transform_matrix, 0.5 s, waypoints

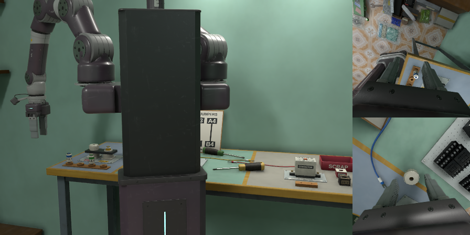R 440 15 56, 0 0 -100, -93 -38 0, 63. L 341 432 138, 0 0 -100, 95 -32 0, 55. Base. Camera -1146 122 416, 98 -16 -15, -16 -99 -1
right matrix: 0.378 -0.926 0.002 0.440 -0.926 -0.378 0.003 0.015 -0.002 -0.003 -1.000 0.056; gripper: 0.063
left matrix: 0.317 0.948 -0.003 0.341 0.948 -0.317 0.002 0.432 0.001 -0.003 -1.000 0.138; gripper: 0.055
base: 0.000 0.000 0.000

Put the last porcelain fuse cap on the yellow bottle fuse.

right matrix: 0.377 -0.926 0.001 0.440 -0.926 -0.377 0.003 0.015 -0.002 -0.002 -1.000 0.027
left matrix: 0.319 0.948 -0.003 0.340 0.948 -0.318 0.005 0.432 0.004 -0.004 -1.000 0.138
base: 0.000 0.000 0.001
